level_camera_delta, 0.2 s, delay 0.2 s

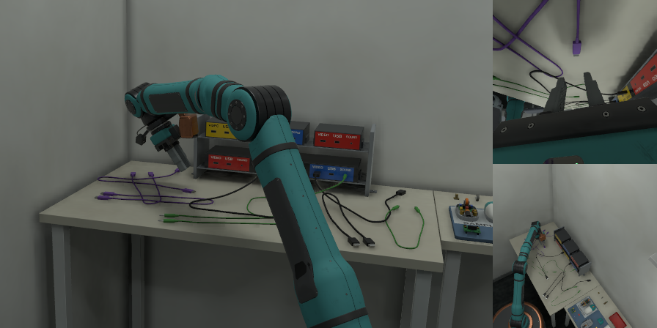R -163 480 1813, 56 82 -13, 22 0 98, 31. Camera 565, 1 25 97, 100 -4 0

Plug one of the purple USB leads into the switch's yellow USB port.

R501530509496498481500
